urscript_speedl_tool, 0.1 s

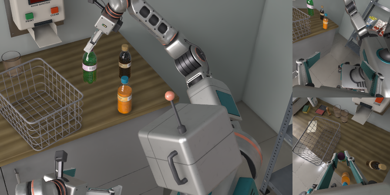R -174 963 1384, -48 87 12, 23 0 97, 26. L -102 998 782, 46 58 67, 87 -14 -48, 144. Camera 1243, 2 66 75, 100 -4 0

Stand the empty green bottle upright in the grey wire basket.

speedl(in_tool([0.126, -0.125, -0.111, -0.01, 0.10, 0.02]), a=5) # right
rq_move(212) # right
speedl(in_tool([0.000, 0.000, 0.000, 0.00, 0.00, 0.00]), a=5) # left
rq_move(0) # left
